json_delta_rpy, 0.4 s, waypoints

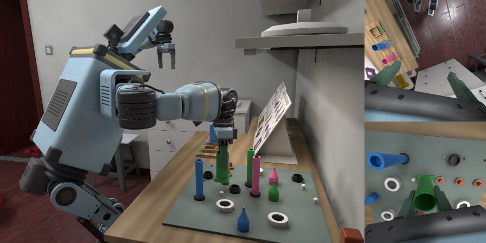R 245 -553 121, 0 0 -100, 60 80 0, 41. L 484 120 402, 0 0 -100, 0 100 0, 110. Base. Camera -384 -1179 476, 58 78 -24, 80 -60 -3

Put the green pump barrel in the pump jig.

{"right": {"position": {"x": 106.9, "y": 123.3, "z": 2.6}, "rotation": {"roll": 0.1, "pitch": -0.3, "yaw": -1.1}, "grip": 0.01}, "left": {"position": {"x": -0.2, "y": 0.1, "z": 0.2}}, "base": {"forward": 0.0, "left": 0.1, "turn_left": 0.0}}
